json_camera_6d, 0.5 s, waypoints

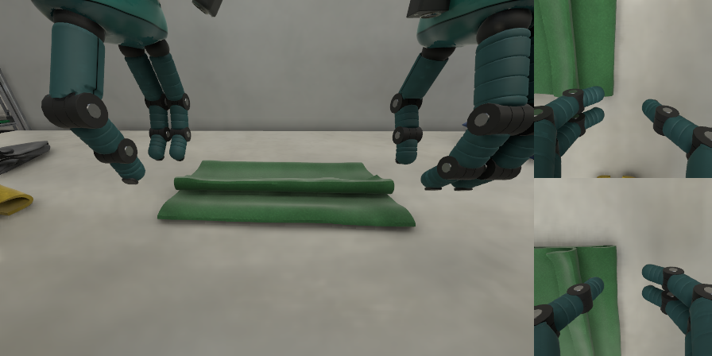R 143 -17 170, 0 90 43, -3 43 -90, 37, tips 0 -27 146, 12 26 147, -12 26 147. L -108 -23 178, 1 91 42, -5 42 -90, 36, tips 0 27 146, 12 -26 147, -12 -26 147. Base. Head 0 25. Camera 945, 0 -91 -42
{"right": {"position": [0.143, -0.017, 0.170], "rotation": [1.000, 0.009, -0.029, -0.030, 0.432, -0.901], "gripper": 0.037, "thumb": [0.000, -0.027, 0.146], "index": [0.012, 0.026, 0.147], "middle": [-0.012, 0.026, 0.147]}, "left": {"position": [-0.108, -0.023, 0.178], "rotation": [0.999, 0.013, -0.050, -0.050, 0.424, -0.904], "gripper": 0.036, "thumb": [0.000, 0.027, 0.146], "index": [0.012, -0.026, 0.147], "middle": [-0.012, -0.026, 0.147]}, "base": [0.000, 0.000, 0.000], "head": [0.001, 0.435]}

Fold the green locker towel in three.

{"right": {"position": [0.145, -0.089, 0.182], "rotation": [1.000, 0.009, -0.030, -0.030, 0.432, -0.901], "gripper": 0.041, "thumb": [0.000, -0.029, 0.146], "index": [0.012, 0.028, 0.147], "middle": [-0.012, 0.028, 0.147]}, "left": {"position": [-0.106, -0.092, 0.190], "rotation": [0.999, 0.013, -0.049, -0.050, 0.424, -0.904], "gripper": 0.041, "thumb": [0.000, 0.029, 0.146], "index": [0.012, -0.028, 0.147], "middle": [-0.012, -0.028, 0.147]}, "base": [0.000, 0.000, 0.000], "head": [0.001, 0.434]}
